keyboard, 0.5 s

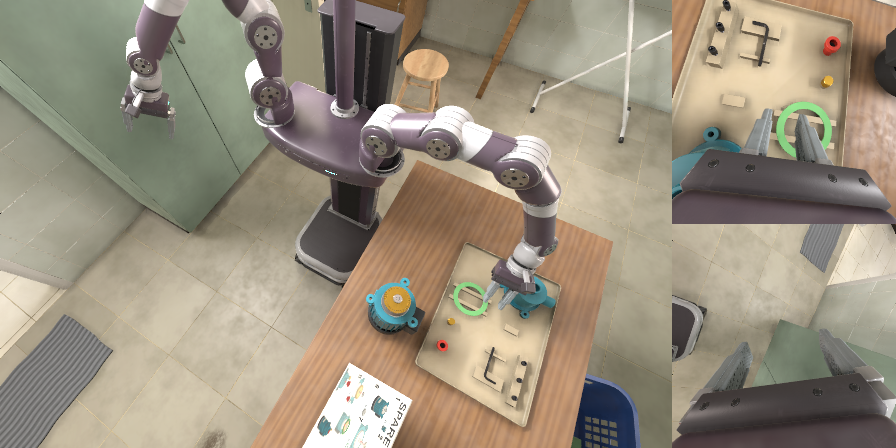R -557 650 639, -41 90 -13, -90 -42 -11, 94. L 444 923 199, -28 82 -50, -87 0 48, 34. Base. Camera 1004, -3 89 45, 100 3 0

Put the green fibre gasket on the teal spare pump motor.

L> d1 f5
